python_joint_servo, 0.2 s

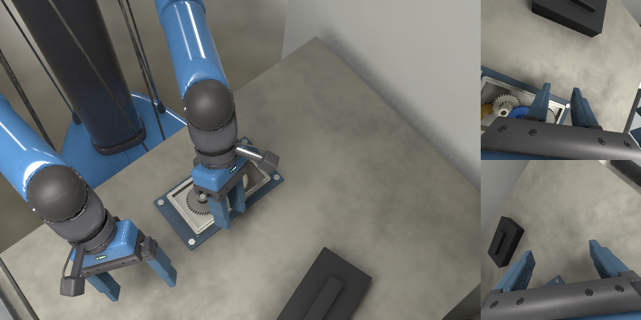R joints -22 5 101 0 -73 -139, 548 -27 124, 50 21 -84, -23 -91 -36, 94. L joints -9 -8 111 0 -75 -137, 487 152 97, 47 -7 -88, 48 -81 32, 36. Torso joints 814. Base. Camera 762 52 981, -37 16 -91, 40 92 0
right.servo_j([-0.381, 0.086, 1.763, 0.005, -1.276, -2.431])
right.gripper.move(0.094)
left.servo_j([-0.159, -0.135, 1.945, -0.007, -1.311, -2.383])
left.gripper.move(0.036)
torso.move(0.814)
base.move(0.000, 0.000, 0.000)

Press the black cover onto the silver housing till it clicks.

right.servo_j([-0.381, 0.086, 1.764, 0.005, -1.277, -2.430])
left.servo_j([-0.027, -0.018, 1.839, 0.146, -1.355, -2.200])
